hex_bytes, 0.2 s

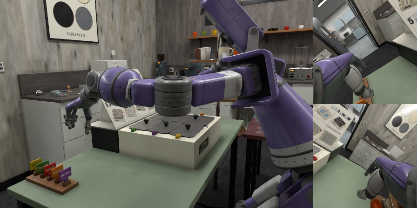R 290 183 1443, -14 99 10, -79 -17 58, 32, tips 16 15 124, 15 80 125, 6 44 75, -10 40 66. L -297 244 812, -13 99 7, 88 14 -46, 65, tips 15 -7 125, 24 -88 125, 6 -85 125, -10 -40 66. Base. Camera 426, 0 19 98, 100 2 0

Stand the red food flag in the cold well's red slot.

800800800800800800AAD80080080080080080080080080080080080063E77C9557E780481C89F8017BC8007FE85E800800863801800800800800800800
